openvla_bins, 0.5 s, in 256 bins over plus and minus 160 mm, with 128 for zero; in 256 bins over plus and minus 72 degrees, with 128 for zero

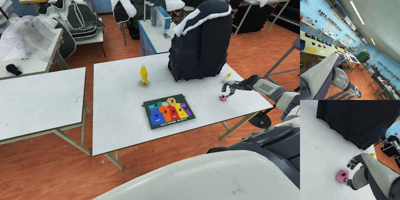R 538 -49 863, 0 62 79, -11 -78 62, 35, tips 15 22 124, 23 72 125, 6 73 125, -10 40 66, -22 39 60. L -659 194 -55, -98 16 6, -7 -71 70, 96, tips 15 12 123, 21 -106 124, 4 -106 125, -13 -107 122, -28 -104 102. Head -24 52. Camera 710, 0 -61 -79

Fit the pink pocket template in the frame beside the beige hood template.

128 141 146 129 128 128 64 128 132 128 128 122 128 128 123 128 128 128 128 128 128 128 128 128 128 128 128 128 255 128 128 128 128 128 128 128 128 128 128 128 128 128 128 128 128 128
